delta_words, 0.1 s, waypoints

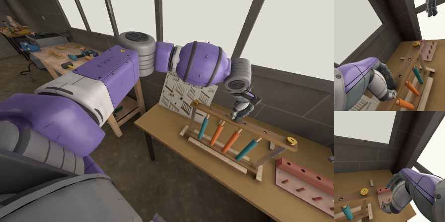R 468 289 126, -7 95 29, 97 0 23, 44, tips 15 17 124, 24 76 125, 6 76 126, -10 40 66. L 305 346 331, -1 100 0, -92 -1 -38, 34, tips 15 -22 124, 24 -71 125, 6 -71 125, -10 -40 60. Base. Head 37 44. Camera 666, 0 70 72, 100 0 0

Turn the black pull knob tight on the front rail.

R away 1 tipaway 0 open 1t500500500i500500500m500500500r500501499 L right 2 away 1 ccw 26 open 1t500500500i500500500m500501500r500500504 B500500500 E498500
